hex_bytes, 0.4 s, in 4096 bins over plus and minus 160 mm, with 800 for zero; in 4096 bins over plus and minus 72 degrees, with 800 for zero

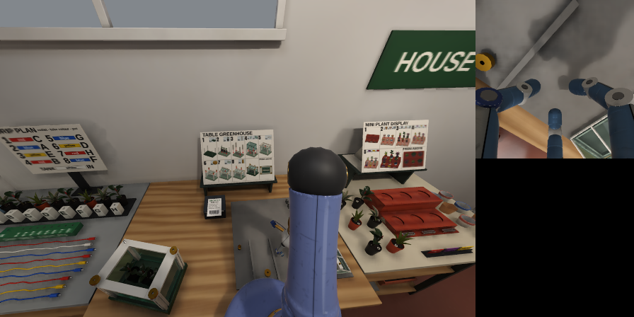R 218 732 326, 0 100 0, 94 0 33, 40, tips 0 -28 147, 24 14 146, -24 14 147. Base. Camera 805, 0 58 81, 100 0 0

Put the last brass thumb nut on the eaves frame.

800800800800800800B91800800800800800800800800800690ABB800
